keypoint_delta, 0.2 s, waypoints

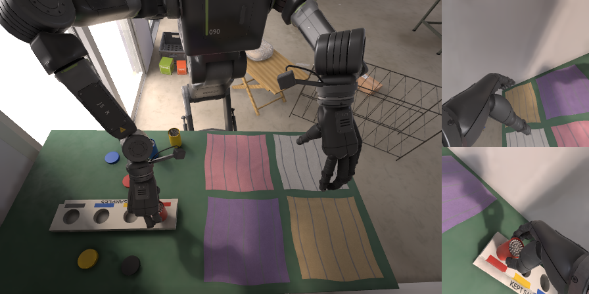R -154 630 185, -1 100 0, 13 0 -99, 37, tips 15 18 124, 24 71 125, 6 70 125, -10 43 56, -22 42 51. L 228 394 229, 0 100 0, -26 0 97, 96, tips 15 12 123, 21 -106 124, 4 -106 125, -13 -107 122, -28 -104 102. Base. Camera 1529, 5 83 55, 100 -6 0

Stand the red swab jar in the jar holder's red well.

R499510499500500486503500515t502515497i499491498m500494498r500500500l500500500 L500500500500499500500499500
